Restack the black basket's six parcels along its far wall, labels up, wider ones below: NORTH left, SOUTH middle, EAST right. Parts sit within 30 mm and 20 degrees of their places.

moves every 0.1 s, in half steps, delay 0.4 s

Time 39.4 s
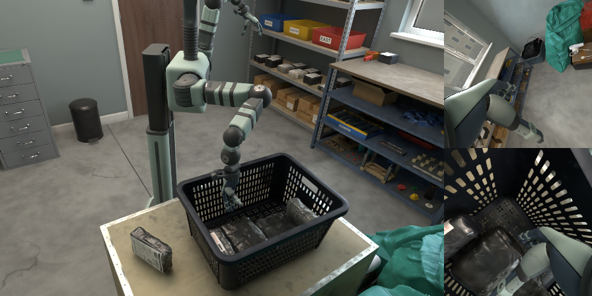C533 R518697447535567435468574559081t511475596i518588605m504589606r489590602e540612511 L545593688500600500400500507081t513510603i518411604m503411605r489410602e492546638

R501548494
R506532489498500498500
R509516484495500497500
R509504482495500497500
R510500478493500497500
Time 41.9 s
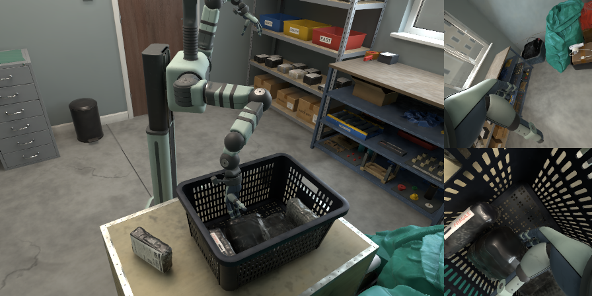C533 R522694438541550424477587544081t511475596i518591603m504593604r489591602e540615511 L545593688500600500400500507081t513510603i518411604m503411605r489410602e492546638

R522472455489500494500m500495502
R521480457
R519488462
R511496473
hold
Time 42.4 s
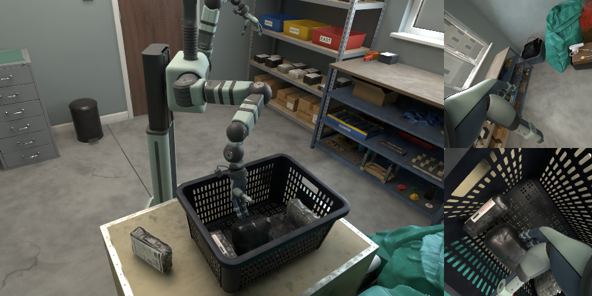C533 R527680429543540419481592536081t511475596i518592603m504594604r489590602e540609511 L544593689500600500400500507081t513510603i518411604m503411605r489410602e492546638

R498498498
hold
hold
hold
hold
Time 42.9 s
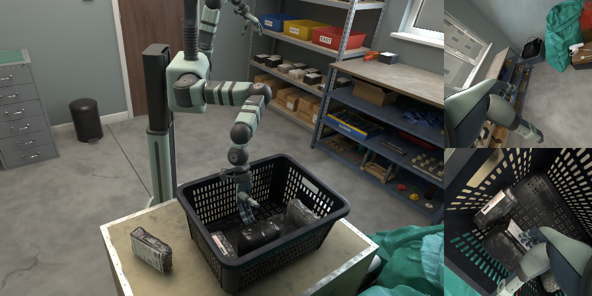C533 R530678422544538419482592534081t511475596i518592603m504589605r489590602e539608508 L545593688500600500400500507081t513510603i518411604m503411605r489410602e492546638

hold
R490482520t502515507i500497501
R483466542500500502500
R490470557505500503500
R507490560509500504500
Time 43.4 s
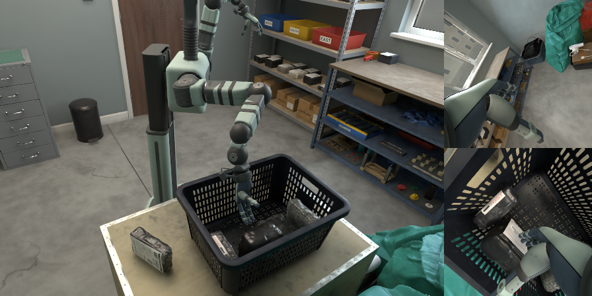C533 R530677422544538418482593533081t511475596i518592603m504590605r489590602e539608508 L545593688500600500400500507081t513510603i518411604m503411605r489410602e492546638

R529516560513498506500
R546538559516498509500
R556556561520498510500
R562566562521500512500e510534543
R562570560521500512500e509536535
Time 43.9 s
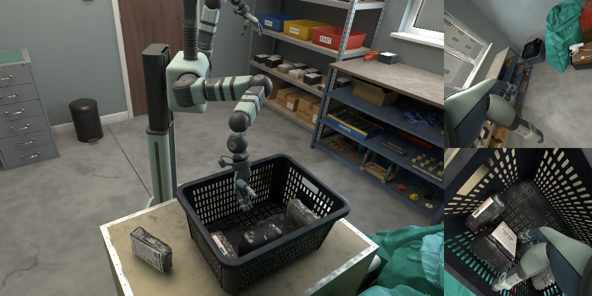C533 R530673434543542420480591537081t513490603i517589604m504590605r489590602e540604516 L544593688500600500400500507081t513510603i518411604m503411605r489410602e492546638

R559566556520498510500e506534523
R550554548518498507500
R538544540513500506500
R525530526509500504500
R515518515
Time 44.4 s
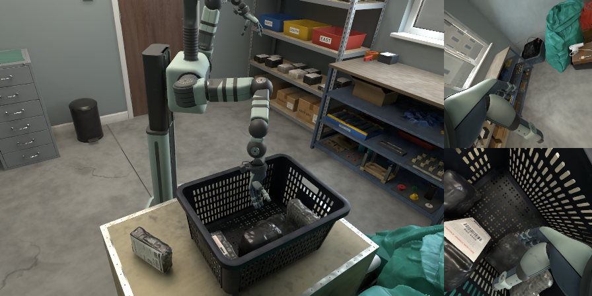C533 R545689450539559429471581551081t513490603i517589604m504590605r489590602e543610527 L545593688500600500400500507081t513510603i518411604m503411605r489410602e492546638

R505506507502500502500
hold
hold
R498500498
R498506498
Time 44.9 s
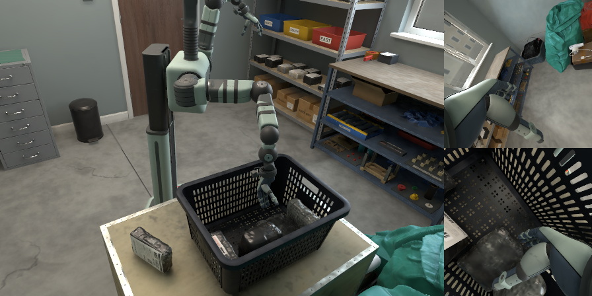C533 R553699457536567435467575558081t513490603i517589604m504590605r489590602e543614530 L545593688500600500400500507081t513510603i518411604m503411605r489410602e492546638

R496538503
R495570507
R495582507
R498574502500498498500
R501556496
R504538489498500498500
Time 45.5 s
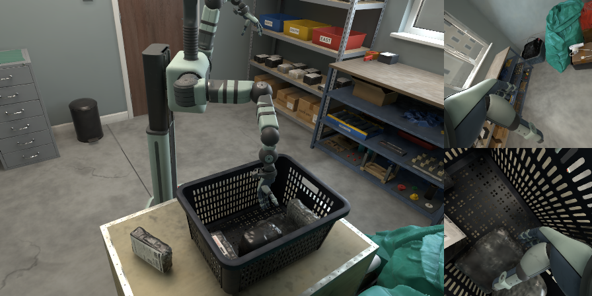C533 R553702458536567435467574558081t513490603i517589604m504590605r489590602e543616529 L545593688500600500400500507081t513510603i518411604m503411605r489410602e492546638

R509520482495500497500
R510508480493500495500
R512500477493500495500
R512500475491500496500
R510500478491500496500m499501500
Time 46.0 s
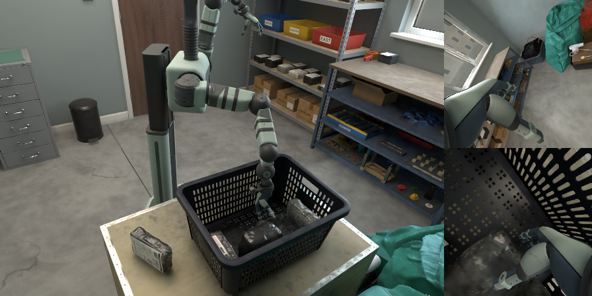C533 R554718457537566435467575557081t513490603i517589604m504590605r489590602e543627527 L545593688500600500400500507081t513510603i518411604m503411605r489410602e492546638

R507498484493500495500
R504490489
R501478494
R499466496
R498458498498500498500
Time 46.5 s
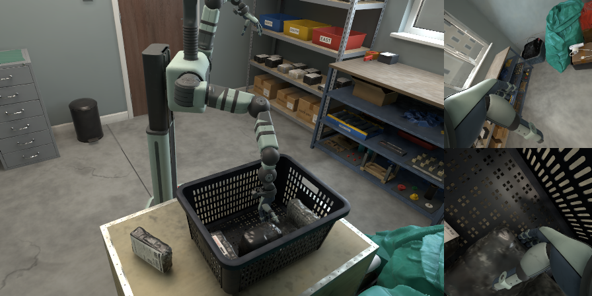C533 R557719452539561431470579553081t513490603i518589604m504589605r489590602e542629525 L545593688500600500400500507081t513510603i518411604m503411605r489410602e492546638

R498444498493500497500i501497501
R500436498491500496500m500497500
R503430493489500494500
R508432486489500494500i500495501m501496500r501499501
R512434477489500494500i500494502m501495501r501498501
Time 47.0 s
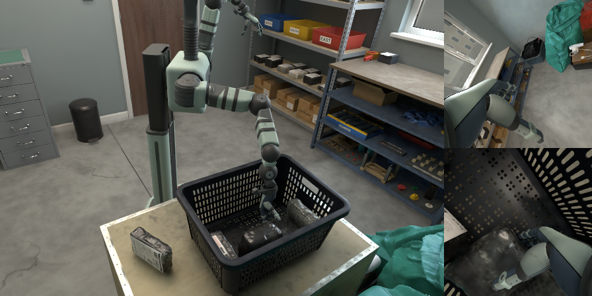C533 R557713451540559430471581552081t513490603i517591603m503592605r489591602e543626526 L545593688500600500400500507081t513510603i518411604m503411605r489410602e492546638

R514436469486500492500i500492502e501480504
R517440462486500492500i500491502m500495501
R521446459486500492500i500490503m500496501
R524452455486500492500i499490503m500497501r499500500
R525458450486500492500i499491502m500498501
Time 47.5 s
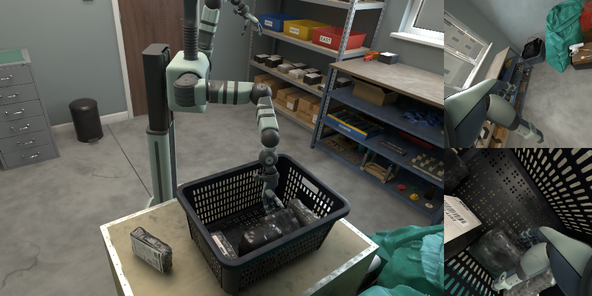C533 R558697450542552426474585545081t513490603i518591603m504592604r490591602e543617531 L545593689500600500400500507081t513510603i518411604m503411605r489410602e492546638

R524468453489500494500m500501500
R521478459493500495500i500498500m500503500
R518484466i500504500
R514488469498500498500i500510498
R508492480i501511498
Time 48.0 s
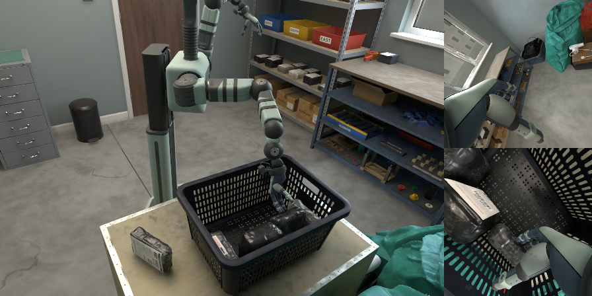C533 R564683440545541421480591536080t513490603i517578607m504587606r489589603e543612529 L545593689500600500400500507081t513510603i518411604m503411605r489410602e492546638

Ri500507498
hold
hold
hold
hold
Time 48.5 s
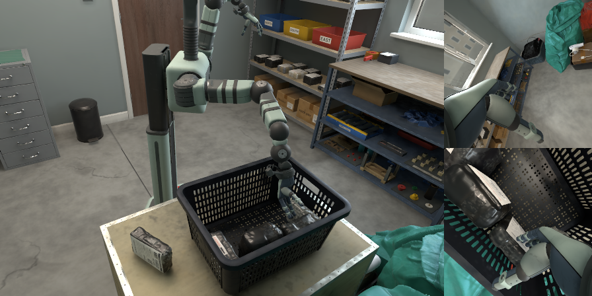C533 R568680431545538419481593533081t513490603i517583606m504589606r489589603e543612523 L545593688500600500400500507081t513510603i518411604m503411605r489410602e492546638

hold
hold
hold
hold
R486478521i500501500r500501499
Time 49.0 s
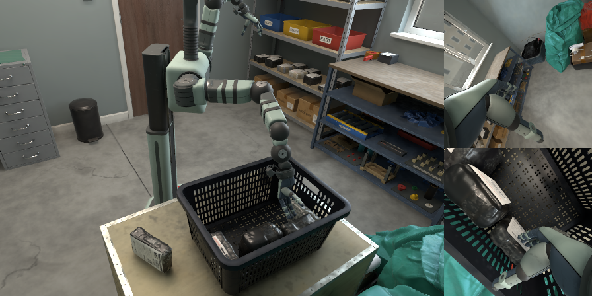C533 R568679431545538419481593533081t513490603i517589604m504589606r489589603e543612523 L545593688500600500400500507081t513510603i518411604m503411605r489410602e492546638

R475460539501504496500t500496498i500504498m500504498r500504498
R471454540502514491500t500492496i500508496m500508496r500508496
R475460527505526485500t499491495i501512493m500509494r500509495
R480474512510540478500i501511494m500506496
R482486499513550471500t500497498
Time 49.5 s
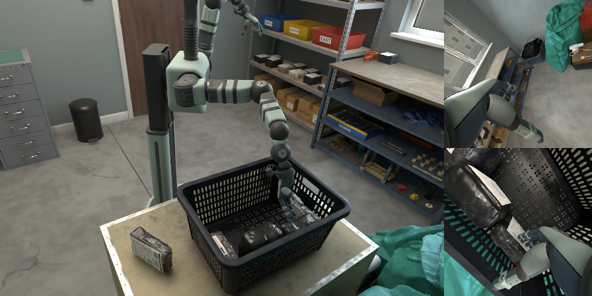C533 R568678432545538419481593533081t513490603i517589604m504589606r489590602e543611524 L545593688500600500400500507081t513510603i518411604m503411605r489410602e492546638

R484496491514556469500i500504497
R483498487514560467500i500503497
R485500486516562464500e495484483
R485496485516562464500e494486481
R487494484516560466500
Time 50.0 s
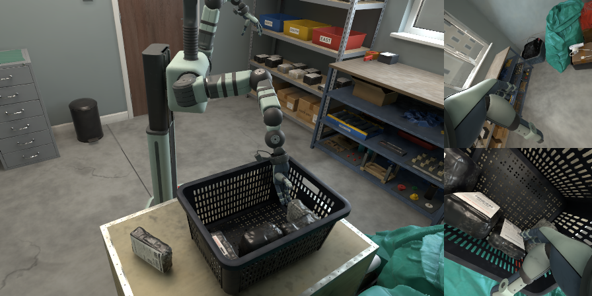C533 R561670438529537412506591541081t513481598i518597600m504599600r489599597e542602531 L545593688500600500400500507081t513510603i518411604m503411605r489410602e492546638

R486492480514558467500
R488490480516558464500
R488488478516560464500
R488486478516558464500
R486486478514558465500
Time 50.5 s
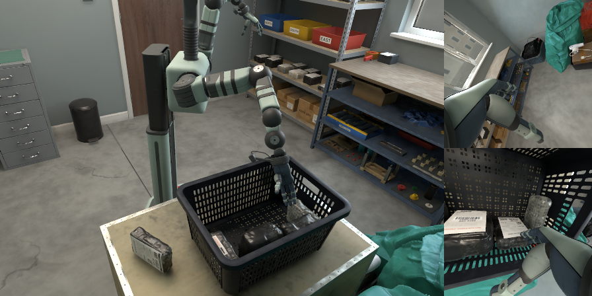C533 R557670434492546412554576535081t513480598i518598600m504599600r489600597e540597526 L545593688500600500400500507081t513510603i518411604m503411605r489410602e492546638

R486484478514558465500
R485484476514558465500
R485486476515558463500
R483488477515556463500
R483486477513556463500
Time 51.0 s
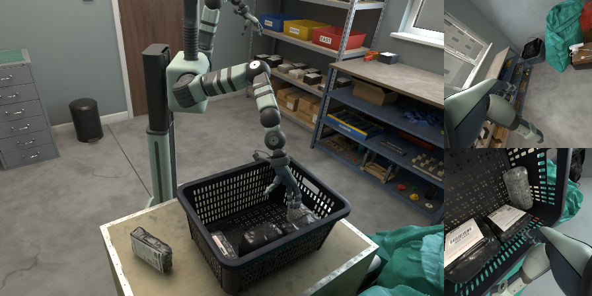C533 R553668429467564431586551506081t513480598i518598600m504599600r489600597e536590518 L545593688500600500400500507081t513510603i518411604m503411605r489410602e492546638

R481486477513558463500
R481486477513558463500
R479490475513556461500
R475502474515554459500i500503498
R468518471515552459500
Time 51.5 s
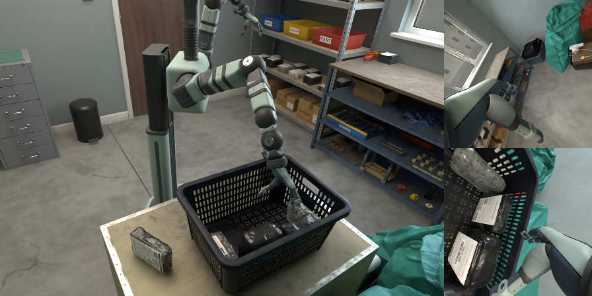C533 R549666424462583460590523464081t513480598i518598600m504599600r489600597e530583509 L545593688500600500400500507081t513510603i518411604m503411605r489410602e492546638

R464540470513548459500e474510448
R462554471511542461500e477522443
R469560477509530470500
R479554484504518479500
R488538492502508489500
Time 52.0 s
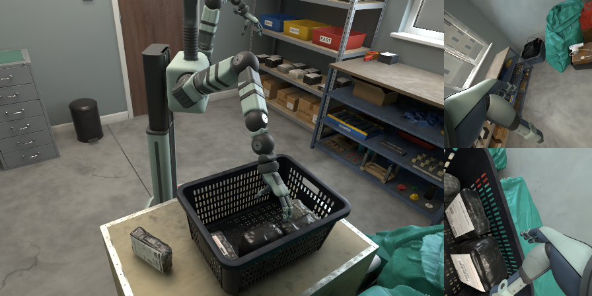C533 R544666419481597487566503425081t513480598i518598600m504599600r489600597e522579498 L545593688500600500400500507081t513510603i518411604m503411605r489410602e492546638

R494522499
R498508502
hold
hold
R498498502
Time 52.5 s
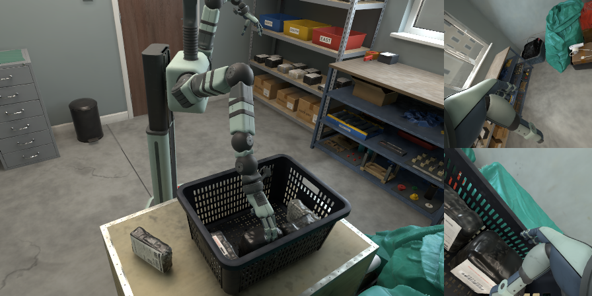C533 R539680413502600496546495411081t513480598i518598600m504599600r489600597e518585487 L545593688500600500400500507081t513510603i518411604m503411605r489410602e492546638

R498502502
R499516506500496500500
R500532510498494500500
R500540508
R499538504500498500500
R498536502i500503498
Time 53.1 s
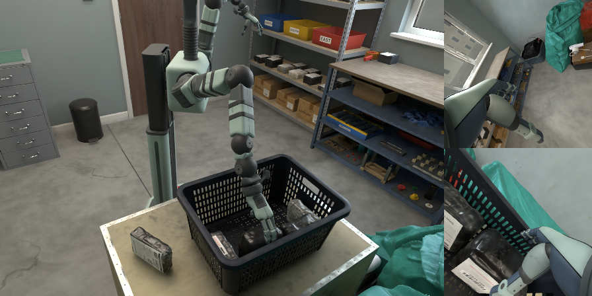C533 R539682413502600496546495411081t513480598i518598600m504599600r489600597e518586486 L545593688500600500400500507081t513510603i518411604m503411605r489410602e492546638

R498534502
R498522502
Ri500502498
Ri501501498
Ri501500498
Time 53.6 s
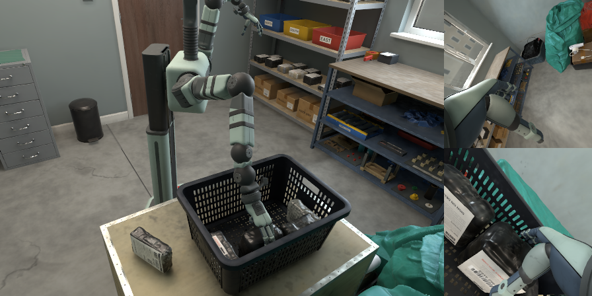C533 R539690414502600495549495413081t513480598i518598600m504599600r489600597e519592484 L545593688500600500400500507081t513510603i518411604m503411605r489410602e492546638

Rt500501501i501492504m500499501r501497501
Rt500504502i500489505m500495503r501494503
Ri500496502r500495503
Rt500503502i500497501m500495503r500496503
Rm500495503r500496503
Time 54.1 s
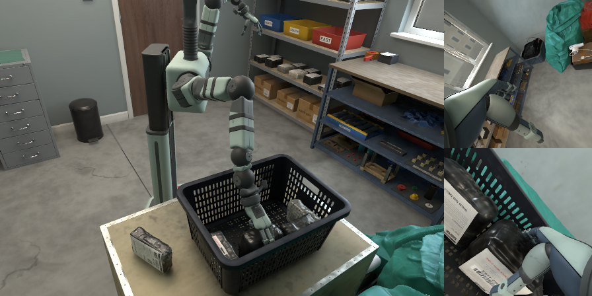C533 R539693415503600495549494413081t513480598i517602598m504599600r489600597e519594483 L545593688500600500400500507081t513510603i518411604m503411605r489410602e492546638

Rt500501501m499500500r500501500
Rt500503501m500501499r500501499
R496500503500500502500t500505503
hold
Rt500504502
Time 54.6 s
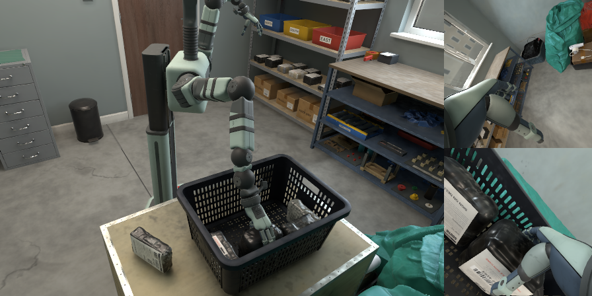C533 R539694414503600495549494413081t513484600i518598600m504594603r490595600e519594483 L545593688500600500400500507081t513510603i518411604m503411605r489410602e492546638

Rt500502500m500499500r500499500
Rt500511503i500491504m500496501r500498501
Rt500522504i500485505m500493502r500497501
Rt500529503i499481506m500490502r500496501
Rt500526502i499482505r500495502
Rt500524502m500490501
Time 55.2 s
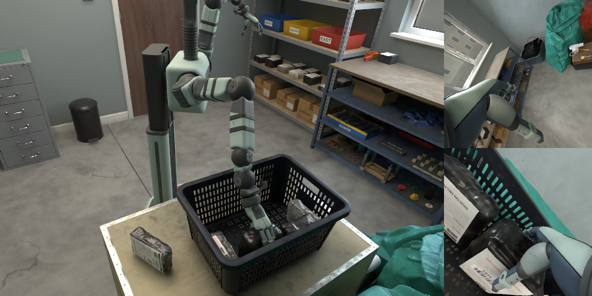C533 R539694415502600495549495413081t513489603i518598599m504595603r490596599e520594483 L545593688500600500400500507081t513510603i518411604m503411605r489410602e492546638

Rr500495502
Rm500490501r500494502
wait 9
R496468503t499523502r501494502
R497436505
R500400502
R499382506
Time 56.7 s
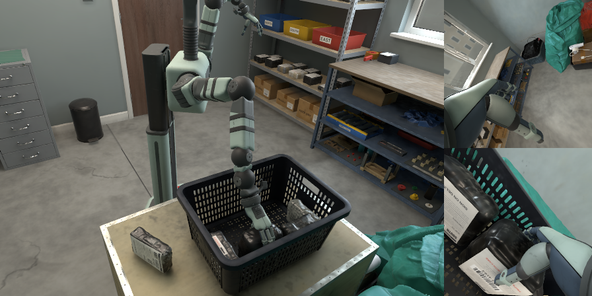C533 R539694414502600495549495413081t513495605i517595600m503593603r489593600e520594483 L545593688500600500400500507081t513510603i518411604m503411605r489410602e492546638

R498366511500500500500
R499366516502500502500
R503374526507498503500t498524502e481436552
R506386542511498506500e482444556
R511400559516498509500
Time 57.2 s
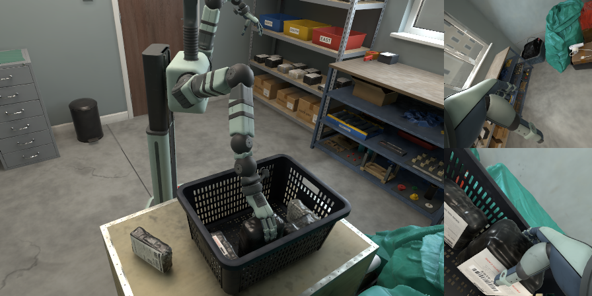C533 R539678415502600496549495413081t513495604i517594601m503592603r489593601e517582488 L545593688500600500400500507081t513510603i518411604m503411605r489410602e492546638

R516414574520498510500
R522442587521498514500
R530468594521498516500
R535498599520498521500
R540520602518500521500
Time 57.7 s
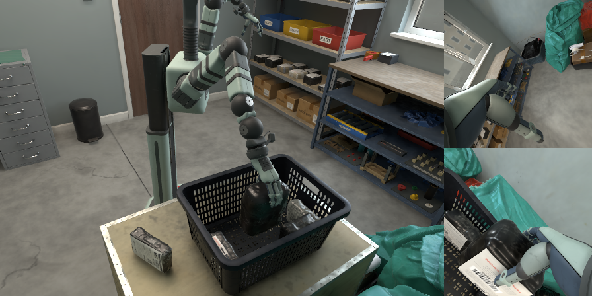C533 R540649423498600504550504413081t513495604i517594601m503592603r489593601e511565502 L545593688500600500400500507081t513510603i518411604m503411605r489410602e492546638

R541540600511500516500
R540550596503500507500
R537564589493500497500
R536574583483500487500e545534575
R534584573476500480500
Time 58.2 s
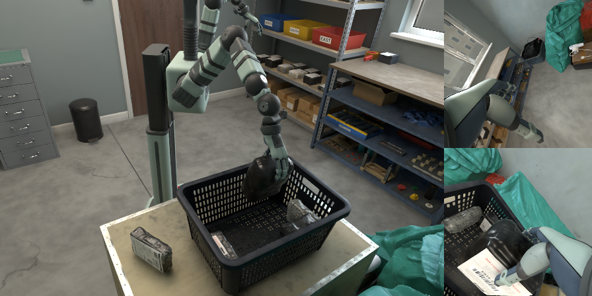C533 R547644448482596521548527417081t513495604i517594601m503592603r489593601e514561516 L545593688500600500400500507081t513510603i518411604m503411605r489410602e492546638

R533588565473502475500e543550565
R526588552475502476500e533544535
R520580539480500481500t497523502i501486504r500494502e527536505
R510566522488500488500e525534483
R502552510e523532481
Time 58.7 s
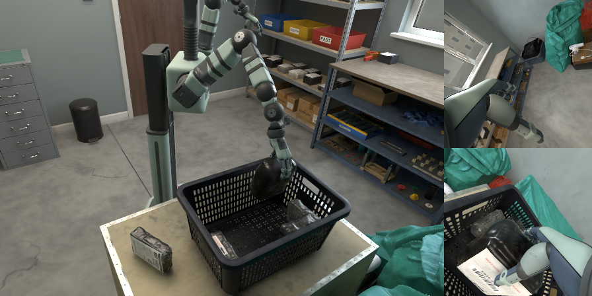C533 R558663470487598513549518415081t513495604i517594601m503592603r490593601e524569535 L545593688500600500400500507081t513510603i518411604m503411605r489410602e492546638

R498532502
R498516500
R498502500
hold
hold
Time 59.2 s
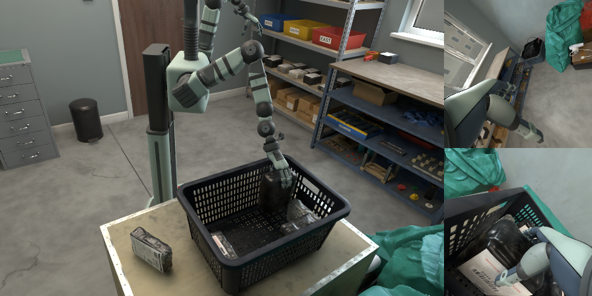C533 R563684478501600498550498413081t512495604i518593601m503592603r489593601e531579537 L545593688500600500400500507081t513510603i518411604m503411605r489410602e492546638

Rt500523502i500486504m501490501r500493502
hold
hold
hold
R498492498
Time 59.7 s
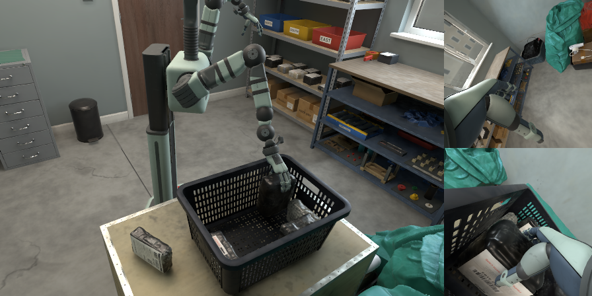C533 R563687478501600498549498413081t511495604i518593601m503592603r489593601e533581536 L545593688500600500400500507081t513510603i518411604m503411605r489410602e492546638

hold
hold
hold
R496510503497500496500
R495524505495500495500
R493532507495500497500
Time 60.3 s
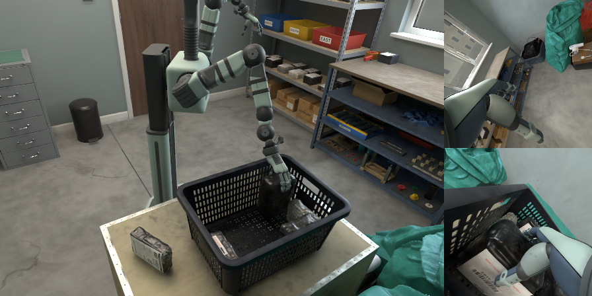C533 R563687478501600498549498413081t512494604i518593601m504592604r489593601e533581536 L545593688500600500400500507081t513510603i518411604m503411605r489410602e492546638

R496524503495500497500
R496512501
hold
hold
hold
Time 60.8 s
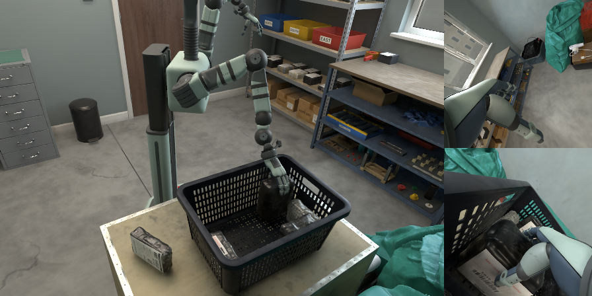C533 R563691478503600496549495413081t512494604i518593601m504592604r489593601e535585537 L545593688500600500400500507081t513510603i518411604m503411605r489410602e492546638

R498502500t500518502i499490503m500493501r500496501
Rt500506501i500497501m500498500r500499501
Rt500499500i500501500m500501500r500501500
hold
Ri500500499m500501499r500501499
Rt500501501i500500499m500501499
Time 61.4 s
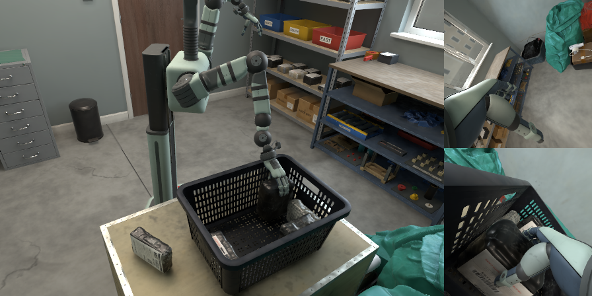C533 R563693478504600494549493413081t512494604i518593601m504592604r489593601e536587537 L545593688500600500400500507081t513510603i518411604m503411605r489410602e492546638

R498502498t500499500i500502498m500503497r500503498
Rt500495498i500508495m500506496r500506496
Rt500492496i500509495m500506497
Rt500491495i500505497m500504499r500502499
R498494498t500496497i500501500m500501500r500499501
R498474498t500500499i500498501m500498501r500498501
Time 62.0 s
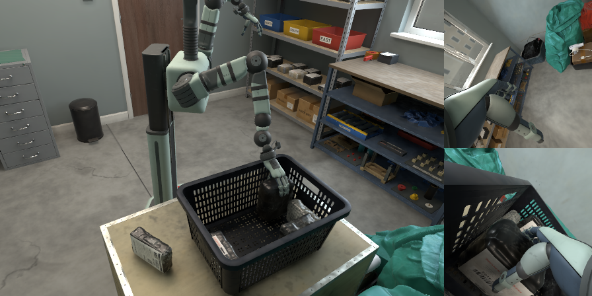C533 R562693479504600494549493413081t512488603i518597599m504595601r489596599e536588537 L545593688500600500400500507081t513510603i518411604m503411605r489410602e492546638

R498452498i500498502m500497502e479456496
R498440500t500501501i500497502e469442487
R498444500t502501501i500497502e468448490
R498464498i500497502
Rt500501500i500497502
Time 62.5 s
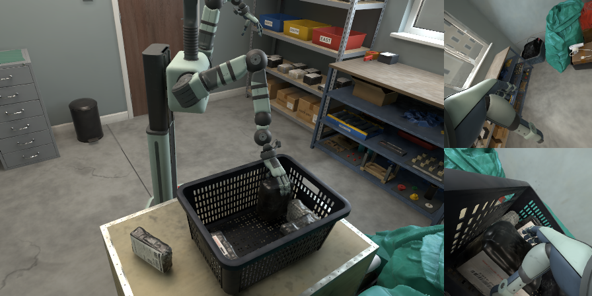C533 R562690478504600494549493413081t512481598i518602596m503599600r489598598e536586537 L545593688500600500400500507081t513510603i518411604m503411605r489410602e492546638

Rt499500500
Ri500498502
Ri500499501
hold
hold
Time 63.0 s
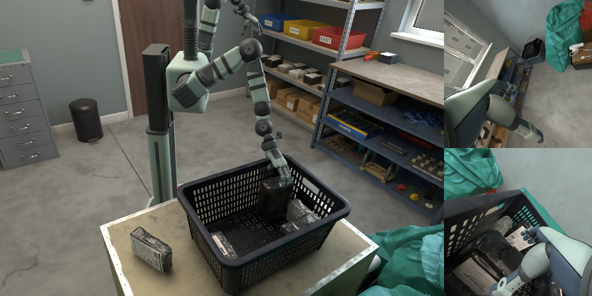C533 R562681478504600495549494413081t514482599i518599598m503597601r489598598e530576536 L545593688500600500400500507081t513510603i518411604m503411605r489410602e492546638

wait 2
R468496459506490511500t500503502i500495503m500496502r500497502
R440492420513480524500t500507504i500492505m500493504r500493504
R428490400516466530500t500510504i500490504m500490503r500491504
R433490401515454528500m500489502r500489503
R439488404513444526500i500495501m500496501r500496501
